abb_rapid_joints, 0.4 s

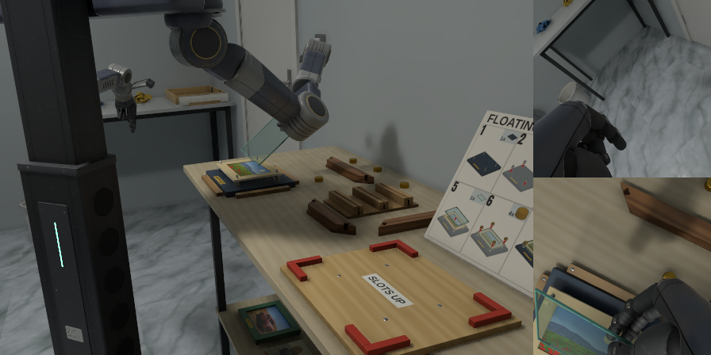R joints 41 55 -47 74 60 -106 73, 524 -207 172, -30 75 -60, 46 -43 -77, 0, tips 15 40 124, 24 53 125, 6 51 126, -10 43 56, -22 42 51. L joints 42 62 -51 48 25 -63 31, 664 467 113, 0 0 -100, -83 -56 0, 25, tips 15 -19 125, 15 -75 126, 6 -43 74, -10 -40 66, -22 -39 60. Torso joints 633. Base. Camera -875 -806 463, 87 41 -28, 41 -91 -5
T_ROB_R: MoveAbsJ [40.5,55.3,-46.9,74.4,60.4,-106.1,72.8], vmax, fine, tool0;
T_ROB_R: g_MoveTo 0.0;
T_ROB_R: Set_thumb [15.4,40.0,124.0];
T_ROB_R: Set_index [24.3,52.6,124.5];
T_ROB_R: Set_middle [6.3,51.4,125.9];
T_ROB_R: Set_ring [-10.2,43.3,55.7];
T_ROB_R: Set_little [-22.2,42.2,51.1];
T_ROB_L: MoveAbsJ [42.0,61.7,-51.3,47.8,25.1,-62.6,31.3], vmax, fine, tool0;
T_ROB_L: g_MoveTo 24.6;
T_ROB_L: Set_thumb [14.9,-19.4,124.5];
T_ROB_L: Set_index [15.3,-74.6,125.7];
T_ROB_L: Set_middle [6.3,-43.4,73.9];
T_ROB_L: Set_ring [-9.6,-39.9,65.9];
T_ROB_L: Set_little [-21.6,-38.6,59.9];
Set_torso [633.2];
Set_base [0.0,0.0,0.0];

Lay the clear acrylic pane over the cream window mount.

T_ROB_R: MoveAbsJ [33.5,53.9,-43.4,58.3,68.1,-105.8,69.9], vmax, fine, tool0;
T_ROB_R: Set_thumb [19.1,70.6,108.9];
T_ROB_R: Set_index [21.3,41.6,119.5];
T_ROB_R: Set_middle [4.5,33.9,115.1];
T_ROB_R: Set_ring [-10.3,43.6,55.4];
T_ROB_R: Set_little [-21.8,42.3,51.2];
T_ROB_L: MoveAbsJ [42.0,61.7,-51.3,47.8,25.2,-62.6,31.3], vmax, fine, tool0;
T_ROB_L: g_MoveTo 24.5;
T_ROB_L: Set_thumb [14.7,-19.7,124.5];
T_ROB_L: Set_index [15.3,-74.5,125.7];
T_ROB_L: Set_middle [6.3,-43.2,73.6];
T_ROB_L: Set_ring [-9.6,-39.8,65.9];
T_ROB_L: Set_little [-21.5,-38.6,60.0];
